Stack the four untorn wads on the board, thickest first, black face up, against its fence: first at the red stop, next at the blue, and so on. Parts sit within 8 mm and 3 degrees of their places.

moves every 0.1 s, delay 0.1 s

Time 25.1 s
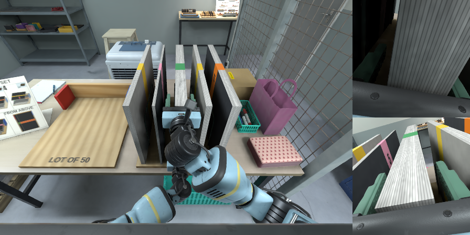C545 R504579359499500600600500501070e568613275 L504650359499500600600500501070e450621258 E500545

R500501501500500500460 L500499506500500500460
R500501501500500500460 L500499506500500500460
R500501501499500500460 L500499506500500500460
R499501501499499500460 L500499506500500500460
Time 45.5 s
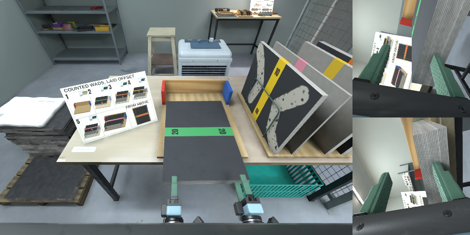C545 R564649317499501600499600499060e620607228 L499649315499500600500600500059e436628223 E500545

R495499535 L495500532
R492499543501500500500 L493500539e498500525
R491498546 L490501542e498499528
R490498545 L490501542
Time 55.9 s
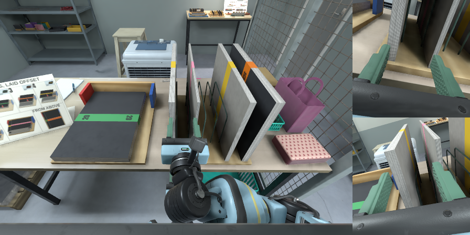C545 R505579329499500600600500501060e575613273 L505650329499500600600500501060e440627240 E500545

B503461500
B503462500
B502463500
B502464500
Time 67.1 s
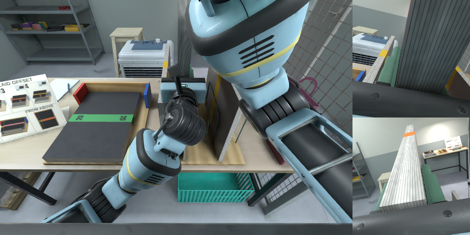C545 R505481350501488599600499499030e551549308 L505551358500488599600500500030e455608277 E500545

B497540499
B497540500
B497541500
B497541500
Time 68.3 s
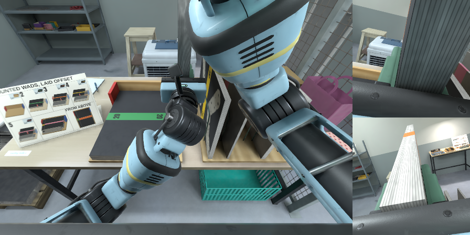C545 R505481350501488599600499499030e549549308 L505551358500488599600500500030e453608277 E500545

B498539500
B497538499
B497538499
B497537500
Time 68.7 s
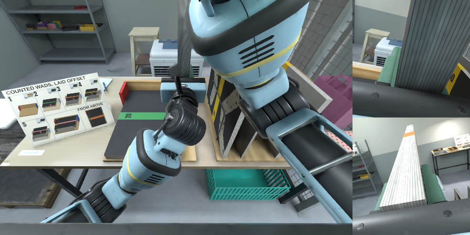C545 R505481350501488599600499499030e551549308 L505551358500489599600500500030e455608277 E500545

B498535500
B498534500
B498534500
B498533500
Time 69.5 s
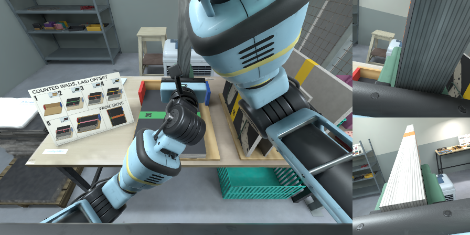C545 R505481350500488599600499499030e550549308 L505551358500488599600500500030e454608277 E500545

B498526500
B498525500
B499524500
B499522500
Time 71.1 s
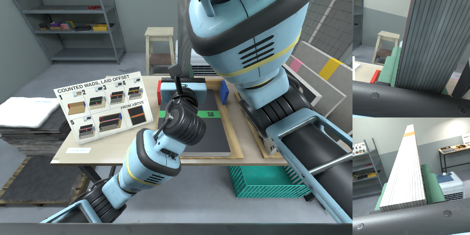C545 R505481350501488599600499499030e549549308 L505551358500488599600500500030e453608277 E500545

hold
hold
hold
hold
R498504489501499500500 L498498498501500500500
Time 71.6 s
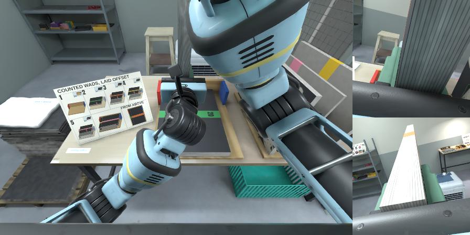C545 R505481350501488599600499499030e549549308 L505551358500488599600500500030e453608277 E500545

R496510482502499501500 L497499499502500500500
R494518479 L495506499
R491522476503499501500 L492509499503500500500
R487535478 L488522494
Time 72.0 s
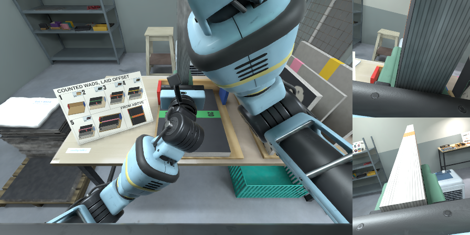C545 R504486348501488599600499498030e549553307 L504556357501488599600500499030e450611273 E500545

R484542479499498501500 L484530491499499500500
R481543477499498501500 L481531488499499500500
R478542474499498501500e490530490 L479529486499499500500
R476542471499498501500 L477529484499499500500
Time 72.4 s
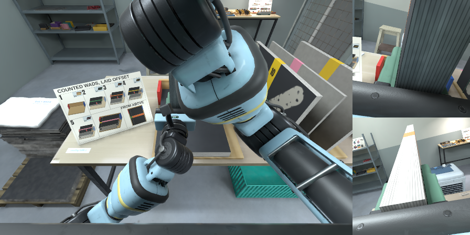C545 R498507344501491600600499499030e549568304 L498577350500491600600500500030e438620259 E500545

R476543471499498501500 L476529483499499500500
R476543472499498501500 L477529484499499500500
R477544473499498501500 L478529485499499500500
R478545475499498501500 L479530487499499500500
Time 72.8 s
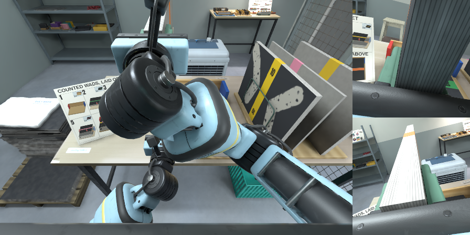C545 R490524338501494600600499499030e546577301 L490594342500494600600500500030e429624248 E500545

R480546476499498501500e492533480 L480531489499499500500
R483547478499498501500e494539475 L484532492
R487547480e500536475 L488532496500500500500
R492543484e504534474 L493528501
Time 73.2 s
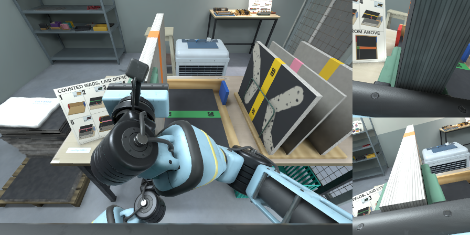C545 R482547332500498600600499500030e545593290 L482618333499498600600500501030e419625233 E500545

R496538486e507530476 L497523506
R499530488502499501500e509521483 L499515508
R500522489 L500508508
R501515491502499501500 L500503507502500501500
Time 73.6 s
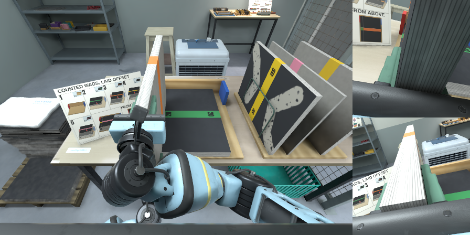C545 R481563331500499600600500500030e548602283 L480634332499499600600501501030e418625232 E500545

R503510493501498502500 L500501505502500501500
R506505495501499503500 L501499503502500502500
R511503498501499505500 L502499502501500504500
R518502501501499507500 L504499501501500506500
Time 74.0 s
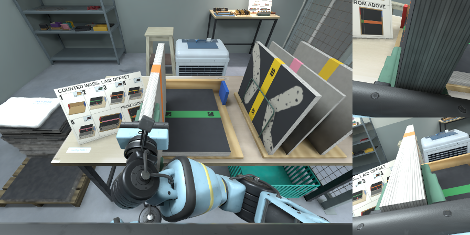C545 R482569332500500600600502500030e551604283 L480639332499500600600503501030e419625233 E500545

R524501502500498509500 L505498501500500508500
R531503502500499512500 L506498501500500511500
R538505502500498514500 L507498501500500513500
R545508502500498516500 L508498501500500515500
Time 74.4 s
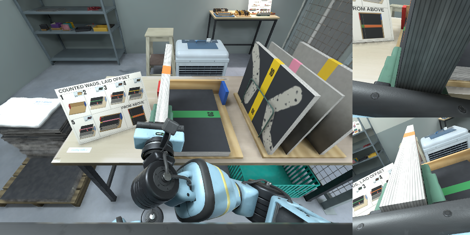C545 R492570333500499600599514500030e560608281 L482640333499500600599515501030e421626234 E500545

R548512502500498518500 L509499501500500517500
R548515502500498518500 L509499501500500517500
R546518502500498518500e554504473 L509500501500500517500
R545521502500498518500e555499470 L509500501500500517500
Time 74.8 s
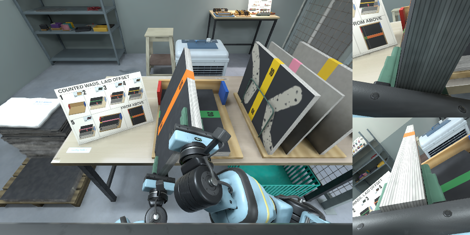C545 R516576333500500600591542500030e586614268 L485639333499500600590543501030e423626235 E500545

R543523502500498518500e553496466 L509501501500500517500
R541526502500498518500e550492464 L508501501500500517500
R538528502500499517500e544488464 L508502501500500516500
R536531502500499517500e539486465 L508502501500500516500
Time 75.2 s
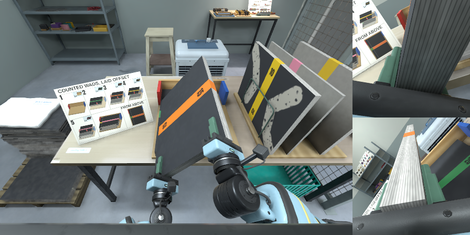C545 R534586333500500600578563500029e603612256 L488640332498500600577564501030e425626236 E500545

R533533502500499517500e533485468 L508503501500500516500
R531536502500499517500e526487471 L507503500500501516500
R529538502500499517500e519489474 L507504500500501516500
R526539502500499517500e514492479 L507504500500501516500
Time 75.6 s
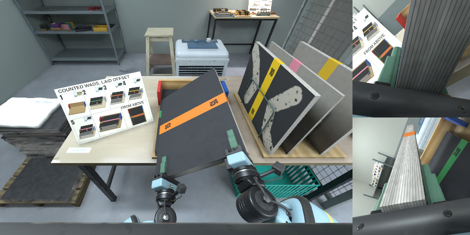C545 R550603333500500600557582500030e618607241 L491642333498500600556583501030e428626237 E500545

R522540501500499517500e508496483 L507505500501501515500
R520542502500499517500e501500486 L506505500500501516500
R517542502500500516500e497503490 L506505500500501515500
R513541501501500515500e493507494 L505505500501501514500
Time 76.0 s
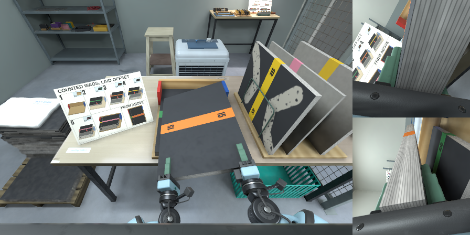C545 R563626333499500600529596500030e621605231 L494645332498500600528596500030e431627239 E500545

R510540501501500515500e490509497 L504505500501501514500
R507532501501500513500 L503504499500501512500
R504524501501501510500 L502503499500501509500
R502517501501501507500 L501503499501501506500
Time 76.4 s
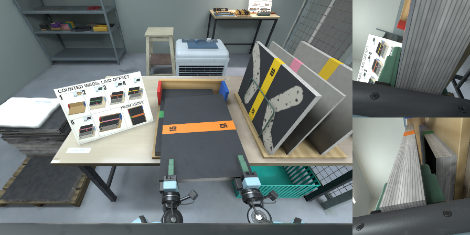C545 R567643333498500600508600500030e618609230 L496647332498500600507600500030e433627239 E500545

R501513501501501505520 L501502499501501504520
R501504501
L499501500500501500500
R500504500
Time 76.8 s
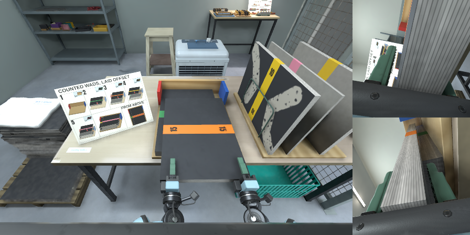C545 R568649334499498600500600502050e615611231 L497648333498499600500600501050e434627241 E500545

R500503500499500500500 Le496500505
L500499500e493498514
Le491495521
Le491493525
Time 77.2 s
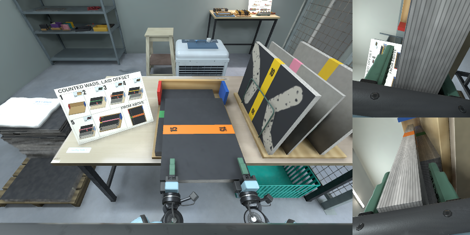C545 R568649334499500600500600500050e615611231 L496648332499500600500600500050e432626242 E500545

Le492492525
Le494491525
L500499501e495490525
Le496489525
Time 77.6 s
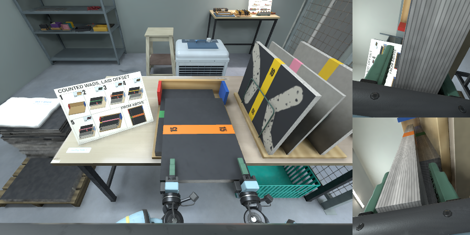C545 R568649334499499600500600501050e615611231 L497648332499499600500600501050e428622256 E500545

R500500498 L499500498e497490522
R498499489 L499499489e497493513
R495500478 L500500477e496500499
R492500467 L501499466e495505488
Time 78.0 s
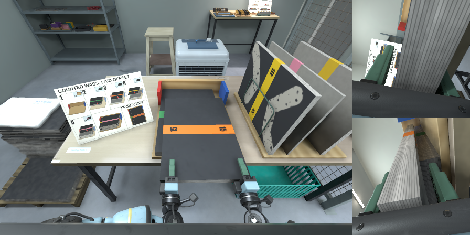C545 R567650330499500600500600500050e616610228 L496648329499499600500600501050e426619261 E500545

R490500462 L500499459e495507483
R491499462 L500499459
R492498465 L500499463
R494493474 L500493473
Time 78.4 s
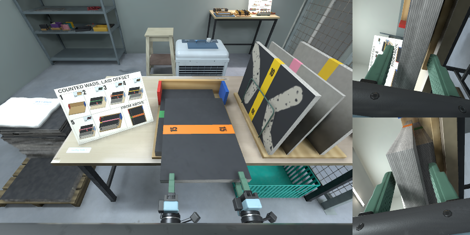C545 R564650317499500600500600500050e617609221 L497648314499500600500600500050e425621255 E500545

R496488483 L500488482
R498484491 L500483490
R500483495 L500483495
R500489498 L500489498
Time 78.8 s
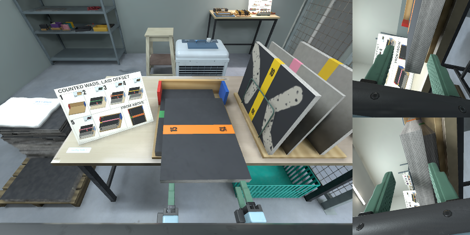C545 R562645308499500600500600500050e619607216 L497644305499500600500600500050e423622251 E500545

R500496500
hold
hold
hold
R500500501 L500500502
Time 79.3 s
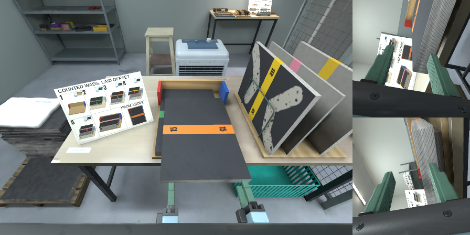C545 R562642307499500600500600500050e620606216 L497641305499499600500600501050e422622251 E500545

R500499507 L500500510
R500498515 L500500519
R500499520 L499500524
R500500523 L500500525
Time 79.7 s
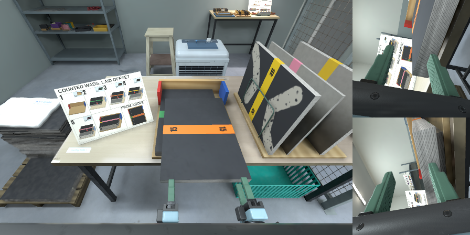C545 R562642312499499600500600501050e620607218 L497641310499499600500600501050e423621254 E500545

R500499527e496505517 L501500528e502494516
R501499534 L502500537
R504499539 L505500541
R506499539 L507500541
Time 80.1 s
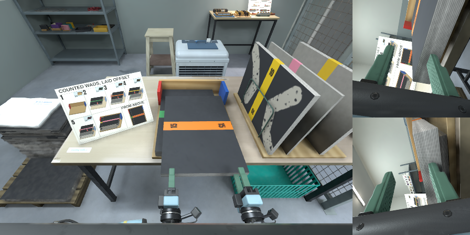C545 R563642323499500600500600500050e618609226 L497641322498500600500600500050e425619261 E500545

R507499538 L508500540
R507499538 L507500538
R505499537 L505500537
R503499534 L503500535
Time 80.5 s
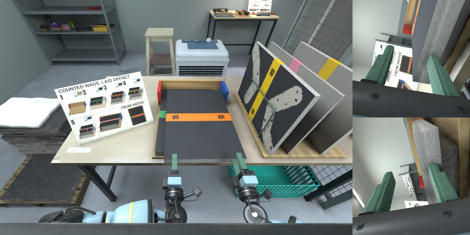C545 R565642339499500600500600500050e615611234 L500641338499500600500600500050e429616267 E500545

R501499527 L501500529
R500499521 L501500522
R500500516 L500500517
R500500513 L500500514
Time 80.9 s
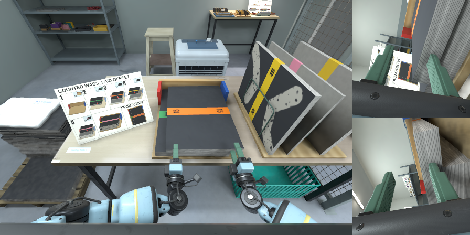C545 R566642349499500600500600500050e612612239 L500641347499500600500600500050e432615270 E500545

R500499513 L500500515
R500499513
hold
hold
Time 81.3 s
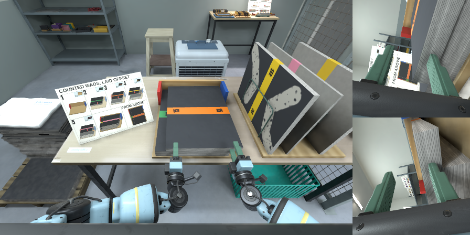C544 R565642350498501600500600499050e612612241 L500641349498501600499600499050e432615272 E500545

R501500503502501499500e501499502 L502498504502501498500
R500500492502501498500 L502495494502501496500
R497502480502501493500 L504485481502501492500
R493504469501500487500 L504477470501501488500e489503493
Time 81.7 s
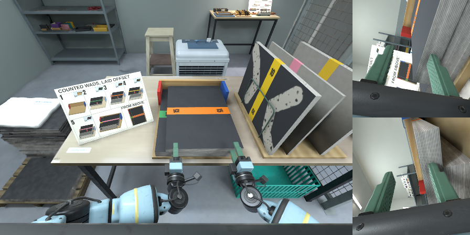C545 R566642348499501600502600499050e613611238 L500640346498500600502600500050e431615269 E500545

R491504468501500484500 L505471469501501484500
R490505474501500482500 L506468476500500482500
R489506481500500481500 L507467483500500481500
R488505486500500481500 L509467486501500481500
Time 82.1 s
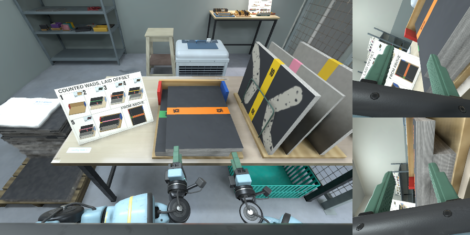C545 R562644336499500600524597500050e614612233 L502629335499500600524597500050e428617267 E500545

R487504489500500482500 L509468488501500482500
R486504491500500482500 L509468491500500482500
R485504494501501482500 L509469494500500481500
R484505496501501481500 L511470496500500481500
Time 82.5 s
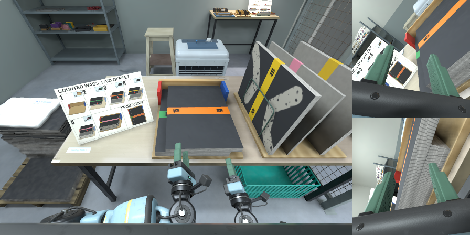C545 R557645331499500600550587500050e612614230 L506615330499500600550587500050e430618265 E500545

R484504498500500482500 L511471498500500482500
R484503499500500482500 L511472499500500482500
R483503500500500482500 L511473500501500481500e516499504
R482504501500500481500 L512474500501500481500e518498504
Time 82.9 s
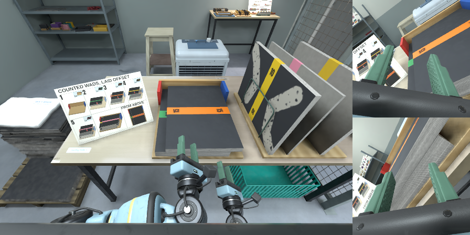C545 R550647329500499600572569501050e606617231 L511602329499501600572569500050e436618264 E500545

R482504501500500481500 L513474500500500482500
R481503500500500482500e487505506 L513476500500500482500
R481504499499500482500e487506506 L513478500500500482500
R481502501500500482500 L513479499500500482500
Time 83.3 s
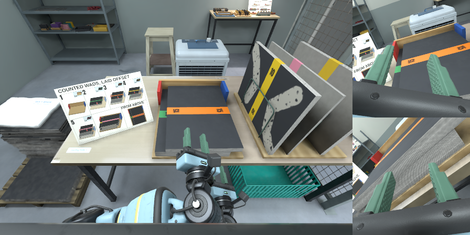C545 R541649329499499600589546501050e600620232 L516591329499500600589546501050e444618265 E500545

R480503501500500482500 L513481500500500481500
R480502501500500482500 L513481500500500481500
R481502500500500483500 L513484500500500483500
R482502500500500484500 L512486499501501485500
